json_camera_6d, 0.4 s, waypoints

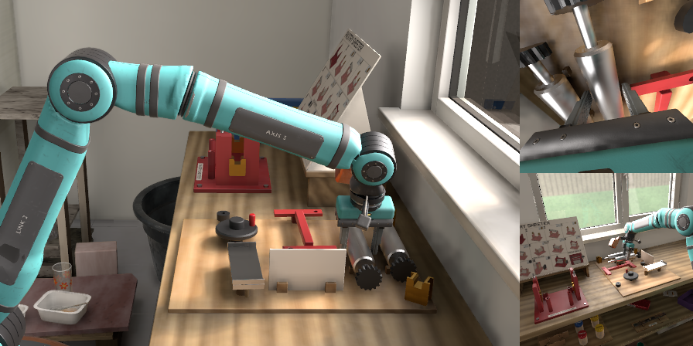R 208 157 1393, -3 82 57, -100 -1 -4, 55. Base. Camera 1459, 2 -94 -35
{"arm": {"position": [0.208, 0.157, 1.393], "rotation": [0.027, 0.566, -0.824, -0.999, -0.012, -0.040], "gripper": 0.055}, "base": [0.000, 0.000, 0.000]}

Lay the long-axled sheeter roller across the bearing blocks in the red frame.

{"arm": {"position": [0.208, 0.158, 1.394], "rotation": [0.027, 0.566, -0.824, -0.999, -0.012, -0.041], "gripper": 0.015}, "base": [0.000, 0.000, 0.000]}
